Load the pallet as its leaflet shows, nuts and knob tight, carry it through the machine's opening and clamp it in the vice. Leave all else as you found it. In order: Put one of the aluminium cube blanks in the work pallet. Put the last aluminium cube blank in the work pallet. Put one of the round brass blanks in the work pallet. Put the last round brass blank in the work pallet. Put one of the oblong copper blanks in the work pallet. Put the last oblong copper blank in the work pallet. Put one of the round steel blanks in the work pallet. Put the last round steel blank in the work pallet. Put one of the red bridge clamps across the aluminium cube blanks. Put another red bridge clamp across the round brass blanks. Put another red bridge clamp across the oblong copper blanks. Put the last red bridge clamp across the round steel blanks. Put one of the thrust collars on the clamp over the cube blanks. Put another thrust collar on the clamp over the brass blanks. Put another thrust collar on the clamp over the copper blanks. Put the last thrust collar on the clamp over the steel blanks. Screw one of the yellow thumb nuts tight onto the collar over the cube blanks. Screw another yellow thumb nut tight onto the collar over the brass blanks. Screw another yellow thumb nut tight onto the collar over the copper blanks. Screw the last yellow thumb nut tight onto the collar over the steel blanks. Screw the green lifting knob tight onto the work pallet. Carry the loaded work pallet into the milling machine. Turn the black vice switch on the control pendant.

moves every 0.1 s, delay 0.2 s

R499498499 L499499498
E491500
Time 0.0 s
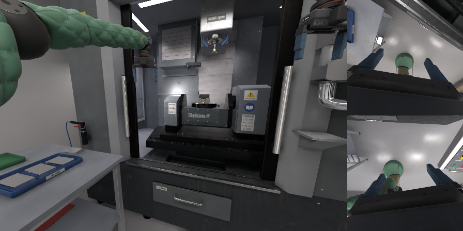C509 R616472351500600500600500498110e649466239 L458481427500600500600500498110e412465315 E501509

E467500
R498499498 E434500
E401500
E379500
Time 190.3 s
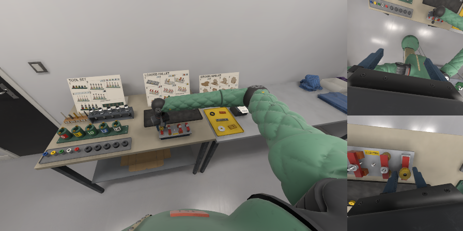C545 R478666378500600500424500435040e601584367 L420471305500600500598500518110e333471232 E490545

R501499499501444500500
R501498499500444500500e493486505
R502498499500446500500
R501498500500445500500
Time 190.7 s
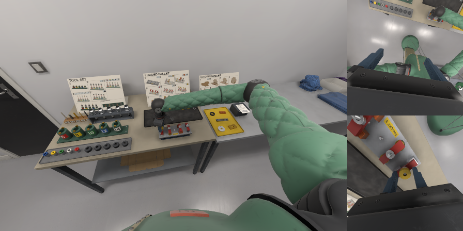C545 R478666378500600501487501401040e600580368 L420471305500600500598500518110e333471232 E490545

R501499499500444500500
R501498499500445500500e493489504
R501499499500445500500
R501498499500445500500
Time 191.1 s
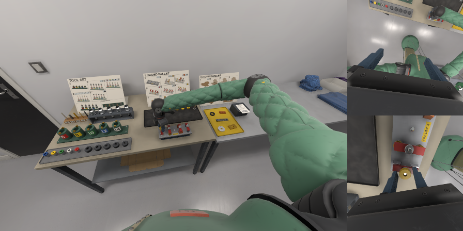C545 R478666378500600500564500423040e599574370 L420472305500600500598500518110e333471232 E490545

R501498499500446500500e492488504
R501499499500445500500
R501498499501445500500
R501498499501445500500
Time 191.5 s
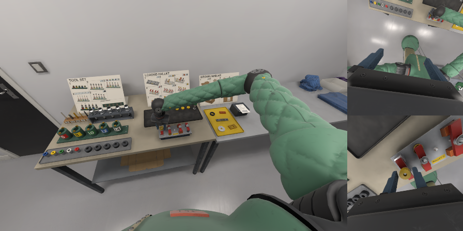C545 R478665378500600500600500506040e596567372 L420471305500600500598500518110e334471232 E490545

R502498500500444500500
R502499499500446500500e491490503
R501499499500453500460
R501498499500490500500
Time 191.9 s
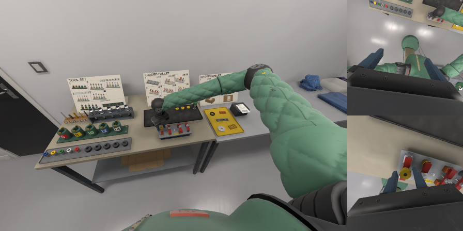C545 R478665378500600500571500571040e596564372 L420471305500600500598500518110e334471232 E490545

R501499499500532500500
R501499499500552500500
R501499499500555500500
R501499499500555500500e499512499
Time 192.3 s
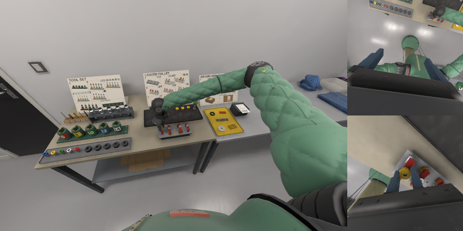C545 R478665378500600500567500574028e596564372 L420471305500600500598500518110e334471232 E490545

R501499499500556500500
R501499499500555500500
R501499499500556500500
R501499499500555501500e500514498
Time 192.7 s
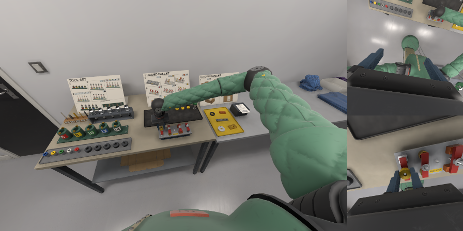C545 R478666378500600500600500501028e597569371 L420472305500600500598500518110e333471231 E490545

R501499499500556501500
R500499499500554501500
R500499499500554501500e499514498
R500499499500555501500
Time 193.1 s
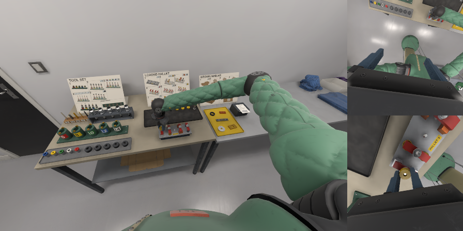C545 R478666378500600500568500427028e599574370 L420471305500600500598500518110e333471232 E490545

R500499499500556501500
R500499499500556501500
R500499499500556501500e501517496
R500499499500555501500
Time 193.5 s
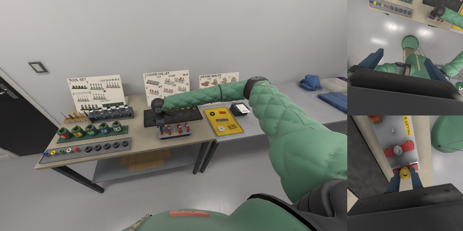C545 R478666378500600500492500400028e600580368 L420471305500600500598500518110e333471232 E490545

R500499499500555501500
R501499499500555501500e501515496
R501499499501555501500
R501499499501555501500
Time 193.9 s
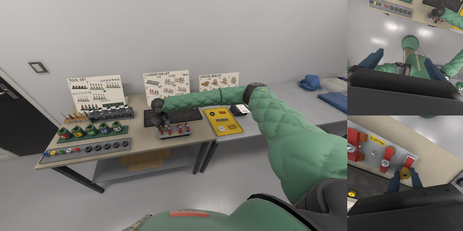C545 R478666378500600500421500439028e601586367 L420471305500600500598500518110e333471231 E490545

R501499499500556501500
R501499499500556501500e498518495
R501499499500555501500
R501499499500555501500
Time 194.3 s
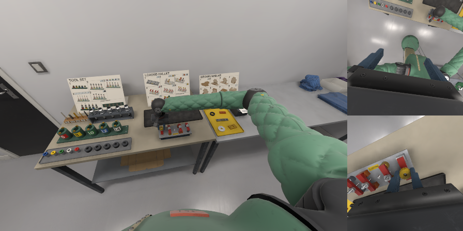C545 R478666378500600500400500507028e602592365 L420471305500600500598500518110e333471232 E490545

R501499499500556501500e498519494
R501499498500555501500
R501499498500552500500
R501499499500533500500
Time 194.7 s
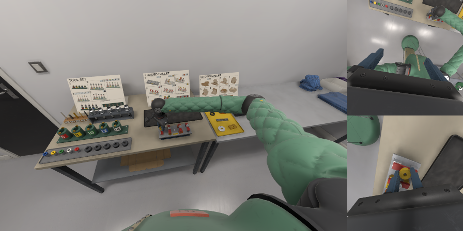C545 R478666378500600500445499584027e603600361 L420471305500600500598500518110e334471232 E490545

hold
R501499498500503501500
R501499498
hold
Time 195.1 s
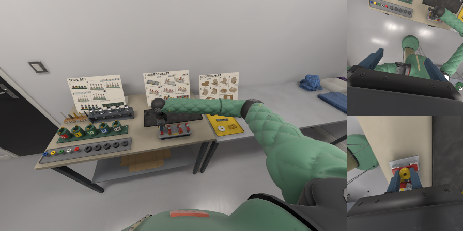C545 R478666378500600500481500598026e603603360 L420471305500600500598500518110e334471232 E490545

R501499499500500500500
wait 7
R501499499500500500514
hold
hold
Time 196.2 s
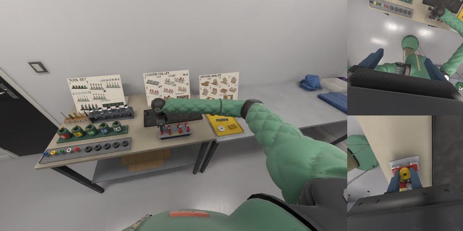C545 R478666378500600500481500598026e603603360 L420471305500600500598500518110e333471232 E490545

hold
hold
R501498499500487500500
R501498498500465500500
R501499499500451500500
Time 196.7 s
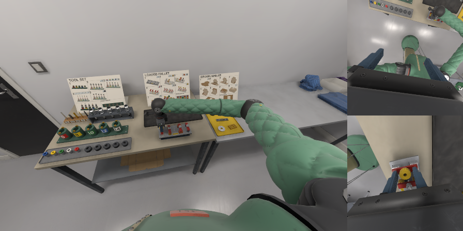C545 R478666378500600500479500598040e603603361 L420471305500600500598500518110e334471232 E490545

R501498500500447500500e497483508
R501498499500447500500
R501498499500446500500
R501499499500446500500e497485506
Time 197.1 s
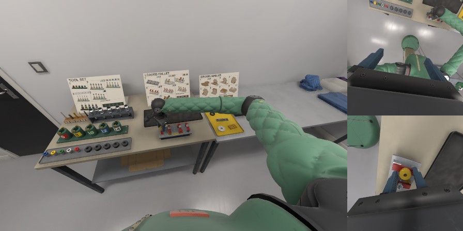C545 R478666378500600500427500568040e602598363 L420471305500600500598500518110e333471232 E490545

R501498499500447500500
R501498499500447501500e496484506
R501499499500447501460
R502498499501475500500
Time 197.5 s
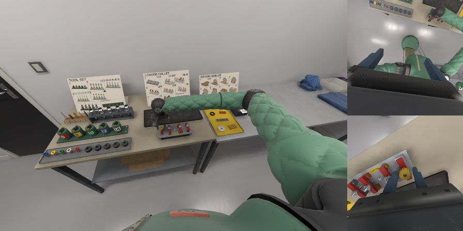C545 R477666378500600500401500484040e602589366 L420471305500600500598500518110e333471232 E490545

R502499499500518500500
R501499499500545500500
R501499499500553500500e498516496
R501499500500554501500
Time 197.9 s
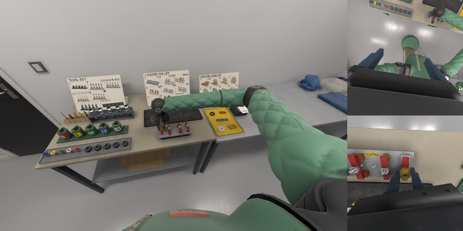C545 R478666378500600500404500473027e602590365 L420471305500600500598500518110e334471232 E490545

R501499499500556501500
R501499499500557500500e498518495
R502499499500557500500
R502499500500556500500
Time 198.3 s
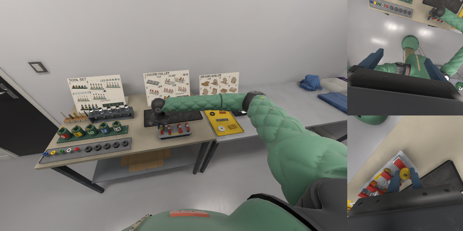C545 R478666378500600500413499549028e603596363 L420471305500600500598499518110e334471232 E490545

R502499499500556500500e498519493
R501499498500541501500
R502499498500520500500
hold
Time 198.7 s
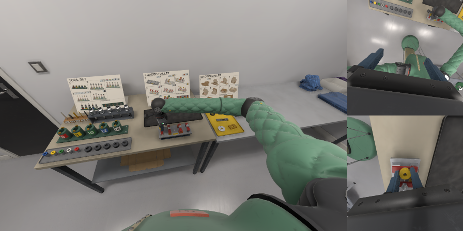C545 R478665378500600500466500594028e603602361 L420471305500600500598500518110e334471232 E490545

hold
R501499499500500500500
hold
hold
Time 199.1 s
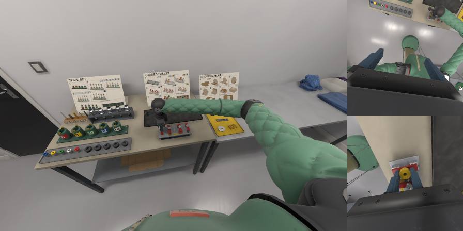C545 R478666378500600501482499598028e603604360 L420471305500600500598500518110e334471232 E490545

hold
hold
R501499499500500500511
hold
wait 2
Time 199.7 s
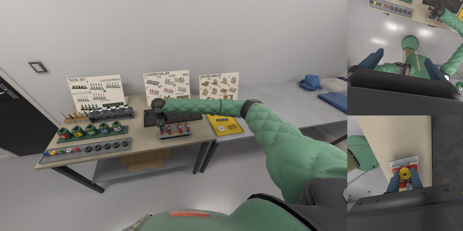C545 R478666378500600501482499598039e603604360 L420471305500600500598500518110e333471232 E490545

R501491499500491500500
R501477498500470500500
R504474504500455500500
R508488515500452500500
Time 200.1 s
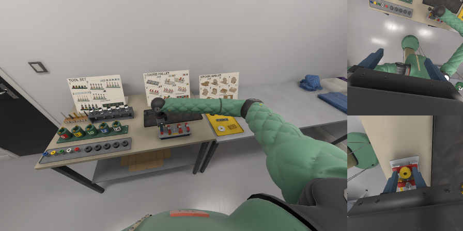C545 R478661378500600500463500593039e603600361 L420471305500600500598500518110e333471232 E490545

R511500523500451500503e503482505
R513505526500452500500e502482505
R513504527500453500500e502486504
R513505527500453500500e501490503
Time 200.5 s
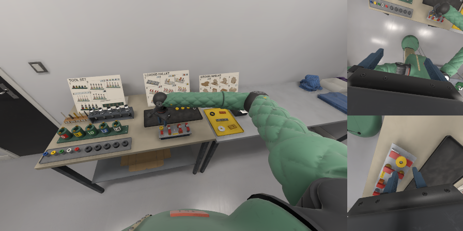C545 R481660386500600500415500552042e604594363 L420471305500600500598500518110e333471232 E490545

R512504526500453500500e500490503
R512504526501451500500e499490503
R512504526501451501500e498491503
R513505526500453500500
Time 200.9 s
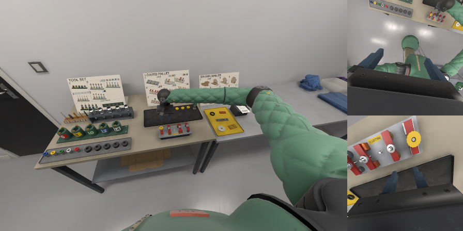C545 R486662399500600500403500475042e606586365 L420471305500600500598500518110e333471231 E490545

R513505527500453500500
R512505526500452500503
R513505526501451500500
R512504526501452501500
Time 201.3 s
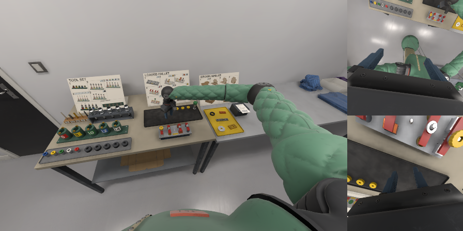C545 R490665409500600500436500423042e606583365 L420471305500600500598500518110e333471232 E490545

R512504526500453501500
R513505527500452500500
R513505527501452500500e489496505
R512504526501452500500
